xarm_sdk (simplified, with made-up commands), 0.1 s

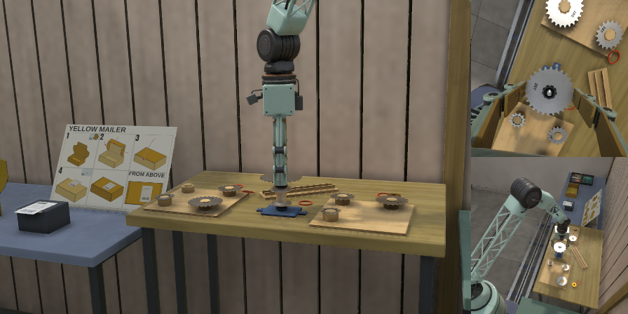R 651 -434 113, 0 0 -100, 27 -96 0, 109. Base. Camera 228 912 463, 37 -90 -21, -93 -37 -4
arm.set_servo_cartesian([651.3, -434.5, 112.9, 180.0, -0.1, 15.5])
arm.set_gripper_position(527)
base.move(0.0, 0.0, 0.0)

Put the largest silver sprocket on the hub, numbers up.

arm.set_servo_cartesian([651.3, -434.5, 108.9, 180.0, -0.1, 15.5])
arm.set_gripper_position(485)
base.move(0.1, -0.1, 0.0)
